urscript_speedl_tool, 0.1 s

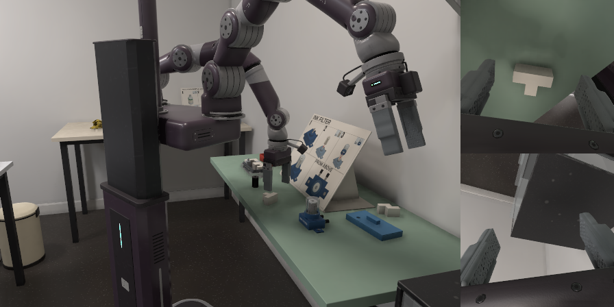R 299 139 594, 22 92 -32, 72 6 69, 94. L 157 404 1146, 1 100 0, -68 1 -73, 94. Base. Camera 1284, 0 25 97, 100 1 0

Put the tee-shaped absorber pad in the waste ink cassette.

speedl(in_tool([0.000, 0.000, 0.000, 0.00, 0.00, 0.00]), a=5) # right
rq_move(0) # right
speedl(in_tool([-0.020, -0.003, 0.009, 0.00, -0.01, -0.05]), a=5) # left
rq_move(0) # left
set_base([0.000, 0.000, 0.00])
